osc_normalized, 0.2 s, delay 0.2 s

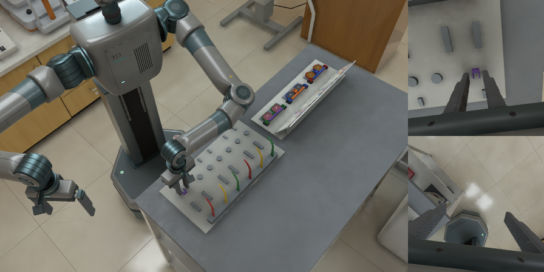R 503 -469 266, 0 1 -100, -64 -77 0, 128. L 543 -99 30, 0 0 -100, 17 -99 0, 29. Base. Camera 1179 -359 1316, -50 30 -81, 59 80 -7

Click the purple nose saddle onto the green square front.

[0.000, 0.000, 0.000, 0.000, 0.000, 0.000, -1.00, 0.000, 0.000, 0.000, 0.000, 0.000, 0.000, 0.54, 0.000, 0.000, 0.000]
